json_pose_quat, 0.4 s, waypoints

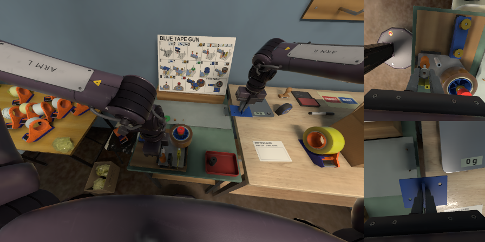R 583 -256 979, 0 0 -100, 0 -100 0, 5. L 314 112 993, 0 0 -100, 100 0 0, 21. Base. Head 6 53. Camera 130 7 1437, 60 6 -80, 10 -100 0
{"right": {"position": [0.583, -0.256, 0.979], "rotation": [0.000, 1.000, 0.000, 0.002], "gripper": 0.005}, "left": {"position": [0.314, 0.112, 0.993], "rotation": [0.001, -0.708, -0.706, 0.001], "gripper": 0.021}, "base": [0.000, 0.000, 0.000], "head": [0.099, 0.918]}

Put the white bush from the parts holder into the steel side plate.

{"right": {"position": [0.584, -0.257, 0.979], "rotation": [-0.003, 1.000, 0.007, 0.001], "gripper": 0.000}, "left": {"position": [0.314, 0.113, 0.966], "rotation": [0.002, -0.708, -0.707, 0.001], "gripper": 0.012}, "head": [0.101, 0.918]}
